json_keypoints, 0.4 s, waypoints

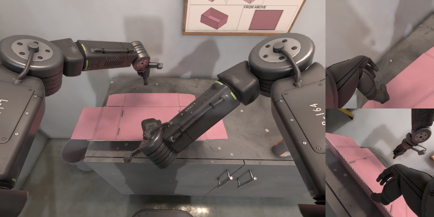R 390 61 899, 16 5 -99, 95 26 16, 30, tips 13 17 104, 18 60 105, 4 59 105, -10 56 102, -23 60 92. L 674 91 907, -10 0 -100, -100 -1 10, 25, tips 13 -13 90, 13 -66 91, 5 -36 63, -8 -33 56, -18 -33 50. Base. Head 2 51. Camera 130 2 1381, 62 2 -78, 3 -100 0
{"right": {"points": [371.0, 55.0, 1017.1, 365.8, 54.9, 894.6, 413.5, 67.9, 902.8], "thumb": [12.8, 16.6, 103.8], "index": [18.2, 60.1, 105.2], "middle": [3.5, 58.5, 104.6], "ring": [-10.3, 55.9, 102.1], "little": [-23.2, 60.1, 92.4]}, "left": {"points": [685.7, 90.4, 1026.8, 651.7, 90.3, 909.5, 696.5, 90.8, 905.2], "thumb": [13.3, -13.4, 90.0], "index": [13.2, -65.6, 91.2], "middle": [4.9, -36.5, 62.6], "ring": [-8.5, -33.4, 55.9], "little": [-18.3, -33.1, 50.1]}, "base": [0.0, 0.0, 0.000], "head": [0.027, 0.894]}

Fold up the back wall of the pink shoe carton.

{"right": {"points": [401.2, 46.6, 1036.5, 373.8, 28.6, 912.5, 450.8, 74.9, 921.7], "thumb": [12.4, -2.0, 104.1], "index": [17.2, 80.3, 105.5], "middle": [3.5, 80.4, 105.2], "ring": [-10.3, 81.1, 102.0], "little": [-22.3, 79.7, 90.3]}, "left": {"points": [693.4, 63.3, 940.4, 660.0, 62.5, 822.9, 705.0, 63.7, 818.8], "thumb": [13.1, -13.4, 90.0], "index": [13.1, -65.1, 91.4], "middle": [4.9, -36.5, 62.5], "ring": [-8.5, -33.5, 55.7], "little": [-18.2, -33.1, 50.1]}, "base": [-0.1, 0.0, 0.000], "head": [0.028, 0.893]}
